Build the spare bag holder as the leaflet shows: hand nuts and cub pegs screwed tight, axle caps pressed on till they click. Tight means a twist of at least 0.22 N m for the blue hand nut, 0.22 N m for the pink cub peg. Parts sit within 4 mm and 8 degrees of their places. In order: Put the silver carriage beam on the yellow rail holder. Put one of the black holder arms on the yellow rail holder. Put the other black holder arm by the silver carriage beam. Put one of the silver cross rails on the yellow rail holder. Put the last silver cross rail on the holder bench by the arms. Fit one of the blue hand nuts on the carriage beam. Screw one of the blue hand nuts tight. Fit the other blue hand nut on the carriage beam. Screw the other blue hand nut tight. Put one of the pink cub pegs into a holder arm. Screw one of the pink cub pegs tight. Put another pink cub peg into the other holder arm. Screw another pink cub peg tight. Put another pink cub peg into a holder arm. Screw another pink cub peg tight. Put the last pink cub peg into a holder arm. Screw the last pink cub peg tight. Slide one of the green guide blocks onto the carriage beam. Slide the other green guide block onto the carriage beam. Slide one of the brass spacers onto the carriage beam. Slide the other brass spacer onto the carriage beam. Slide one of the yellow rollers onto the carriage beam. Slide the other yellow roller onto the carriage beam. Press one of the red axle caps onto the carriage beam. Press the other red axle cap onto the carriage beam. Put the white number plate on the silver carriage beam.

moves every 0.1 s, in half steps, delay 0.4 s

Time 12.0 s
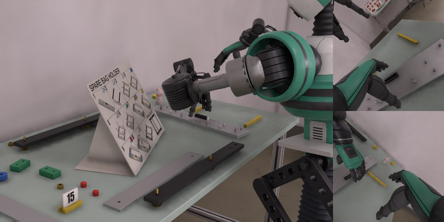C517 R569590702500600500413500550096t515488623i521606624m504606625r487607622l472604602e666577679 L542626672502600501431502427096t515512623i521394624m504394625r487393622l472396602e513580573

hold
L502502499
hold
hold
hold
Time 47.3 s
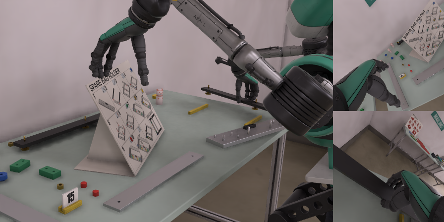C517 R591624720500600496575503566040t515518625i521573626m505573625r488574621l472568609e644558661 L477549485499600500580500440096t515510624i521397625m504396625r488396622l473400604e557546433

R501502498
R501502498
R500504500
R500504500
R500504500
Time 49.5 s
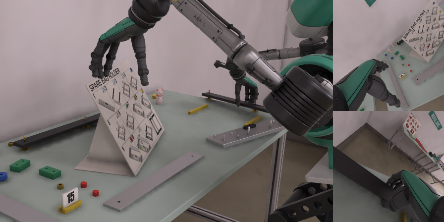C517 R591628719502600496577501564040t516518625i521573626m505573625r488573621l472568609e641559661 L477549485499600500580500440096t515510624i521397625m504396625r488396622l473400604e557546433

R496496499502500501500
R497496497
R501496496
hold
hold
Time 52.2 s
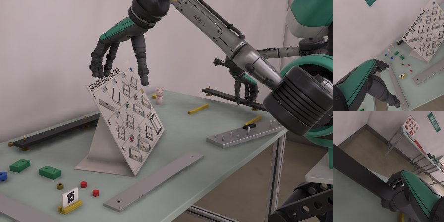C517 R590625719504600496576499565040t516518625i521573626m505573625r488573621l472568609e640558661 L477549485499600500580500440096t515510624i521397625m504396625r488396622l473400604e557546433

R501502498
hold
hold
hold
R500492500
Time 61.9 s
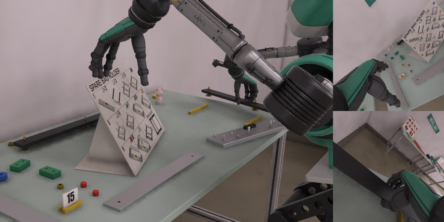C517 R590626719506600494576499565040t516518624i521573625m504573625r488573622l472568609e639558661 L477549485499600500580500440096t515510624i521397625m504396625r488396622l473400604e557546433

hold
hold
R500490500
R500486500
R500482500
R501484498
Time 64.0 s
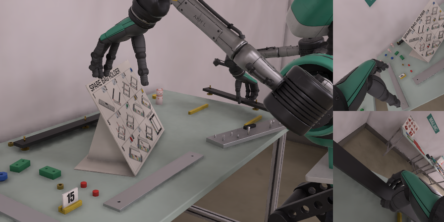C517 R591625719506600494576499565040t516518625i521572626m504572625r487573622l472568609e640558661 L477549485499600500580500440096t515510624i521397625m504396625r488396622l473400604e557546433

R500504500
R502502499
R501500498
hold
hold
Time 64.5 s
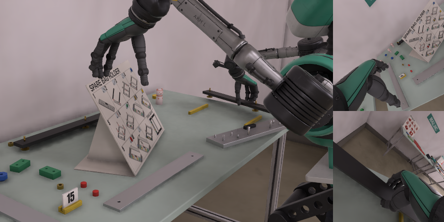C517 R591626719506600494576499565040t516517625i521572626m504572625r487572622l472568609e639559661 L477549485499600500580500440096t515510624i521397625m504396625r488396622l473400604e557546433

hold
R500490500
R500486500
R500482500
R502482499
R502486499
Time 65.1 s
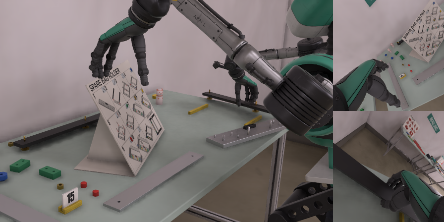C517 R591627718507600494576499565040t515517625i521572626m504572625r487572622l472568609e639559661 L477549485499600500580500440096t515510624i521397625m504396625r488396622l473400604e557546433

R501490498
hold
hold
hold
R499494502
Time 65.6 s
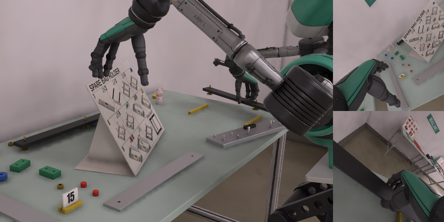C517 R591624718506600494576499565040t515517625i521572626m504572625r487573622l472568609e640558661 L477549485499600500580500440096t515510624i521397625m504396625r488396622l473400604e557546433

R499494504498498501500
R499496504
R501498502
R502500501
R500502500
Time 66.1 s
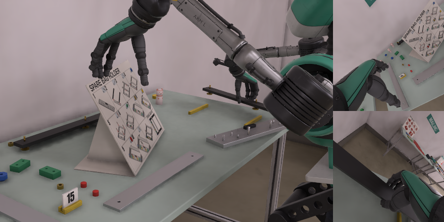C517 R591624719506600494576499565040t515517625i521572626m504572625r487573622l472568609e640558661 L477549485499600500580500440096t515510624i521397625m504396625r488396622l473400604e557546433

R501502498
R501502498
R502504501
R500504500
R500502500
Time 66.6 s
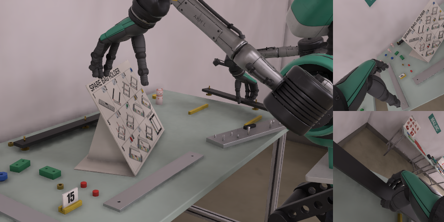C517 R591625719506600493575500566040t515517625i521572626m504572625r487573622l472568609e640558661 L477549485499600500580500440096t515510624i521397625m504396625r488396622l473400604e557546433

R501502498
R501500498t499517497i500491498m501494498
hold
hold
R500490500t499519496
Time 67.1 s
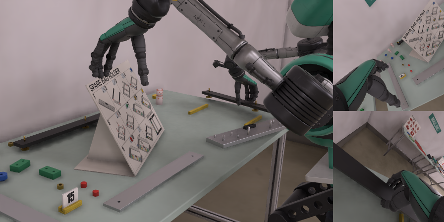C517 R591627719506600493576500566040t515517625i521572626m504572625r487573622l472568609e639559661 L477549485499600500580500440096t515510624i521397625m504396625r488396622l473400604e557546433

R500486500
R500482500
R501482498
R501486498
R501490498
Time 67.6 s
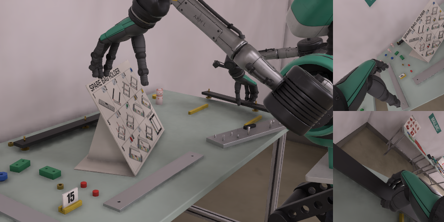C517 R591626719506600493575500566040t515517625i521572626m505572625r487573622l472568609e639559661 L477549485499600500580500440096t515510624i521397625m504396625r488396622l473400604e557546433

hold
hold
hold
R498496499
R498496501498502499500t501519496i500490498m500493498
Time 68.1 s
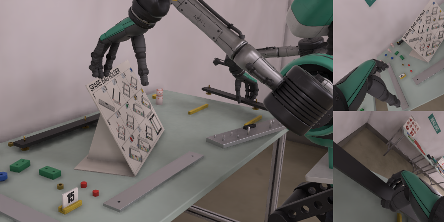C517 R591624719506600493576500566040t515517625i521572626m505573625r487573622l472568609e640558661 L477549485499600500580500440096t515510624i521397625m504396625r488396622l473400604e557546433

R495496503499502498500
R494494505
R495494503501502498500
R495494503
R498498501
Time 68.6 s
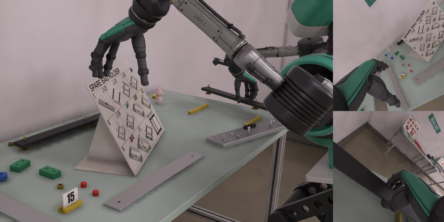C517 R590624719506600492576500565040t515517625i521572626m504573625r487573622l472568609e639558661 L477549485499600500580500440096t515510624i521397625m504396625r488396622l473400604e557546433

R499500502
R500502500
R500502500
R501502498
R501502498
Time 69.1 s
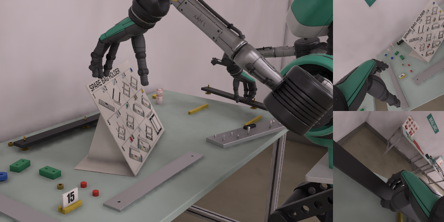C517 R589624720507599492577499564040t516517625i521572626m504573625r487573622l472568609e636559660 L477549485499600500580500440096t515510624i521397625m504396625r488396622l473400604e557546433

R501504498e494494500
R501504498e494494500
R500502500e498500499
R500502500e500504500
hold
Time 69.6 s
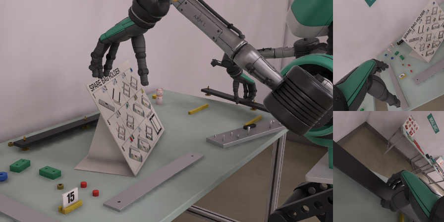C517 R589626720507599492577499564040t516517625i521572626m504573625r487573622l472568609e635559660 L477549485499600500580500440096t515510624i521397625m504396625r488396622l473400604e557546433

hold
hold
hold
R502496499
R504496499
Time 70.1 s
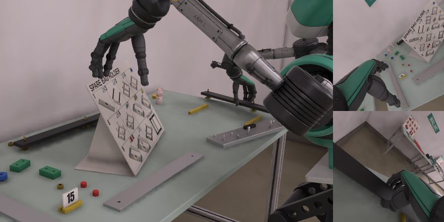C517 R589627720507599492577499564040t516517625i521572626m504572625r487573622l472568609e635560660 L477549486499600500580500440096t515510624i521397625m504396625r488396622l473400604e557546433

R504496501
hold
R502496501
hold
hold
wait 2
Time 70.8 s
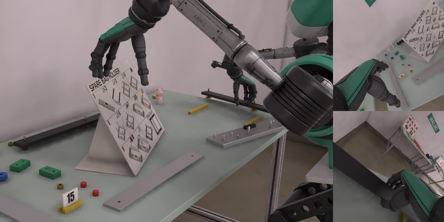C517 R590627721507599492577499564040t516517625i521572626m504572625r487573622l472568609e635559660 L477549485499600500580500440096t515510624i521397625m504396625r488396622l473400604e557546433

R500496500
hold
hold
R500496500
R499496502
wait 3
R499498498499500498500
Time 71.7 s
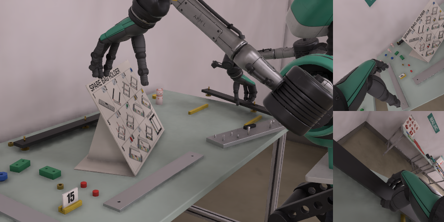C517 R590627721507599492577499564040t516517625i521572626m504573625r487573622l472568609e635560660 L477549485499600500580500440096t515510624i521397625m504396625r488396622l473400604e557546433

R495500496499498498500
R495502496499498498500
R496502499
R498504499
R500504500
R500504500
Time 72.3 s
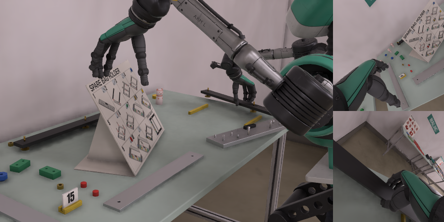C517 R589628721509599492576499565040t516517625i521572626m504573625r487573622l472568609e634560660 L477549485499600500580500440096t515510624i521397625m504396625r488396622l473400604e557546433

R500504500
R498506499
R500506500
R500504500
R500502500
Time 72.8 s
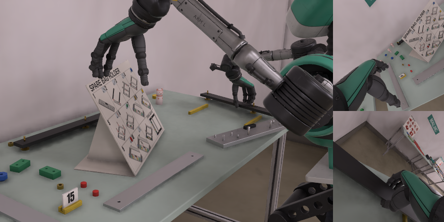C517 R589630721509599492576499565040t515517625i521572626m504573625r487573622l472568609e633561660 L477549485499600500580500440096t515510624i521397625m504396625r488396622l473400604e557546433

hold
hold
R500502500503500503500t500510499i499495499m500496499r500499500
R501502498508500509500t500499500i500499500m500499500r500499500
R502500499509498511500i500501500m500501500r500501500l500501500
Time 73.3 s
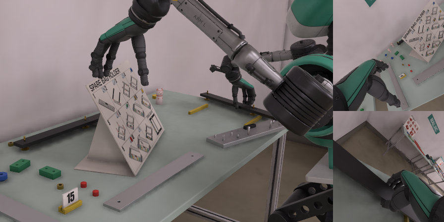C517 R589631721509599492576499565040t515518625i521572626m504573625r487573622l472568609e633562659 L477549485499600500580501440096t515510624i521397625m504396625r488396622l473400604e557546433

R502496499509500511500t500499500i501502500m500502500r500502500l500502500
R501486498508500509500t500499500i500502500m500503500r500503500l500503500
R501468498505502506500t500498500i500503500m500503500r500503500l500504500
R501444498t500493500i500508500m500508500r500509500l501510500
R497426495500498500500t500495500i500508500l501512500e515468498
R479420475500484500500e517464499
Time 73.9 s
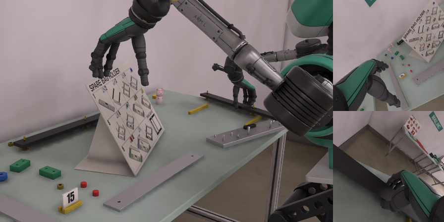C517 R589631721502600498576500565044t515515625i521574626m504574625r487574622l472569609e639561661 L477549485499600500580501440096t515510624i521397625m504396625r488396622l473400604e557546433

R459422450500470500500l500505500e521464498
R441432432500458500500m500501500l499504500e515470498
R434442423500452500500e511474497
R427452419500450500500
R427456417500450500500t500501500
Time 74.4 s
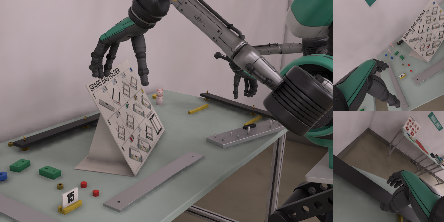C517 R587617719499600500574501568058t515510625i521583626m504583625r487583622l473582609e643555661 L477549485499600500580500440096t515510624i521397625m504396625r488396622l473400604e557546433

R427458417498448499500
R427458417498448499500e485478495
R427460417498448499500e479476494
R428460415500450500500e477478493
R427458417499450502500e473480492
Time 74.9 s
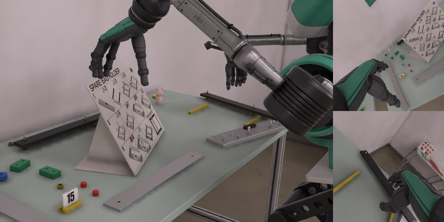C517 R571603699500600501541500591059t515510625i521583626m504583625r487584622l472586609e645549660 L477549485499600500580500440096t515510624i521397625m504396625r488396622l473400604e557546433

R427458417499448502500e469480491
R427458417500448500500e466482489
R430460416500448500500e462484488
R429458418498450499500e464484487
R427458417498450501500e461482484
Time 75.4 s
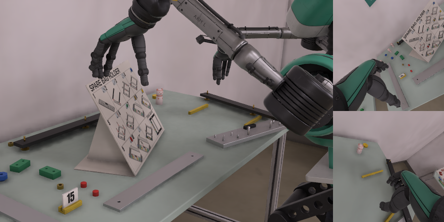C517 R553592678500600500496500600058t515510625i521583626m504583625r487584622l472586609e640543659 L477549485499600500580500440096t515510624i521397625m504396625r488396622l473400604e557545432

R427460417499448502500e455486482
R427458417499448502500e452486479
R427458417499448502500e451482475
R429460418499450502500
R427458417499450502500
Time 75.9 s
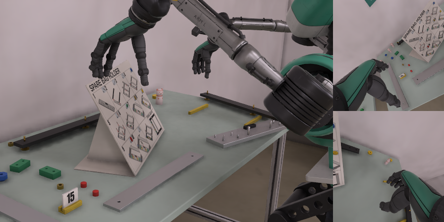C517 R534582656501600500453500588058t515510625i521583626m504583625r487584622l472586609e630539655 L477549485499600500580500440096t515510624i521397625m504396625r488396622l473400604e557546433

R427458417500448500500
R427460417500448500500
R429460418499450502500e437494453
R429460418499450502500e439496448
R430460420499450502500e439500441
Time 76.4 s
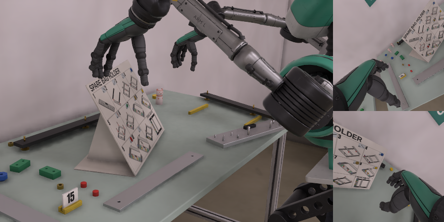C517 R514570632500600500416500554058t515510625i521583626m504583625r487584622l472586609e613535646 L477549485499600500580501440096t515510624i521397625m504396625r488396622l473400604e556546433

R446470437499462502500e451502449
R464482460499476502500e464502462
R483492482499488502500e483504482
Re495500494
hold
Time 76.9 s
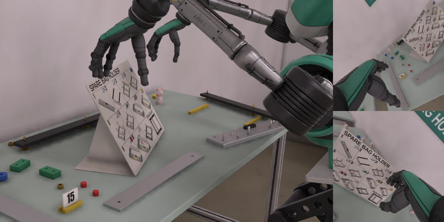C517 R498561613500600500401500516058t515510625i521583626m504583625r487584622l472586609e600534635 L477549485499600500580500440096t515510624i521397625m504396625r488396622l473400604e557546433

hold
hold
B505505500
B513513500
B522522501
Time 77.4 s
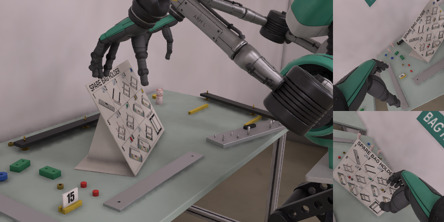C517 R493559607500600500400500504058t515510625i521583626m504583625r487584622l472586609e596534630 L477549485499600500580500440096t515510624i521397625m504396625r488396622l473400604e557546433

B528528501
B533533501
B536535501
B535534502
B531531501
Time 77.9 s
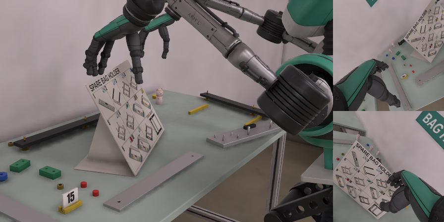C517 R485558606499600500400499504058t515510625i521583626m504583625r487584622l472586609e585534628 L470548484499600500580501441096t515510624i521397625m504396625r488396622l473400604e546546431

B525525501
R506496500500500500500 B517517501
hold
hold
hold
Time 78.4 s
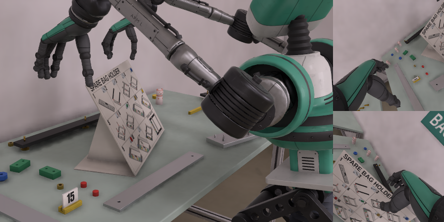C517 R462559601500600500400500504058t515510625i521583626m504583625r487584622l472586609e565534625 L447549480500600500581500441096t515510624i521397625m504396625r488396622l473400604e527546427

hold
hold
hold
hold
hold
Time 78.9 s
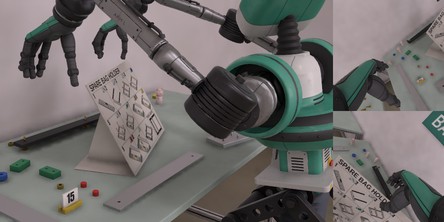C517 R457558600500600500400500504058t515510625i521583626m504583625r487584622l472586609e559534624 L442548478499600500581501441096t515510624i521397625m504396625r488396622l473400604e521546426

R506512500t500501500i500498500m500497500r500497500l500497500
R506526500t500504500i500495500m500495500r500495500l500495500
R504528499m500495500l500495500
R503518499t500504500i500495500m500496500r500496500l500496500
R503508499t500504500m500497500
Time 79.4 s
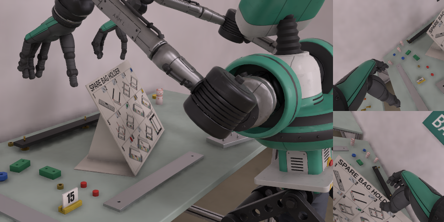C517 R457559600500600500400500504058t515510625i521583626m504583625r487584622l472586609e560535624 L442549478499600500581501441096t515510624i521397625m504396625r488396622l473400604e521546426

R502504501t500503499
Rt501511498i500494499m500496499
Rt500501500i500499500m500499500
Ri500501500m500501500
hold
